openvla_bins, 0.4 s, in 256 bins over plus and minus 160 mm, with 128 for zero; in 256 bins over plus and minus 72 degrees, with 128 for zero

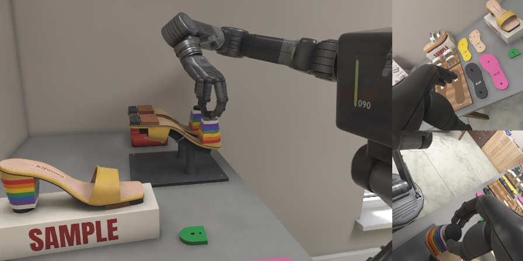R 36 -50 826, 0 97 25, 64 19 -75, 28, tips 15 25 125, 23 68 125, 6 68 125, -11 42 56, -22 41 51. L 271 -72 376, -1 96 27, 94 -8 32, 96, tips 15 12 123, 21 -106 124, 4 -106 125, -13 -107 122, -28 -104 102. Base. Camera 343, 1 -96 -27

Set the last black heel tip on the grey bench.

130 120 113 128 145 132 36 128 128 128 128 128 128 128 128 128 128 128 128 128 128 128 128 128 128 128 128 128 255 128 128 128 128 128 128 128 128 128 128 128 128 128 128 128 128 128 128
